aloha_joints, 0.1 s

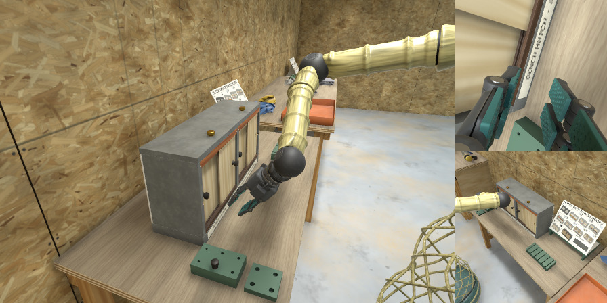R joints 79 27 68 103 33 75 18, 782 -34 128, 62 -14 -77, -75 17 -63, 35. Torso joints 798. Base. Camera 703 652 632, 15 -90 -42, -99 -16 -1
[1.386, 0.472, 1.192, 1.800, 0.571, 1.308, 0.318, 0.31, 0.798, 0.000, 0.000, 0.000]

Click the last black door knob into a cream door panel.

[1.380, 0.401, 1.252, 1.690, 0.780, 1.264, 0.195, 0.31, 0.798, 0.000, 0.000, 0.000]
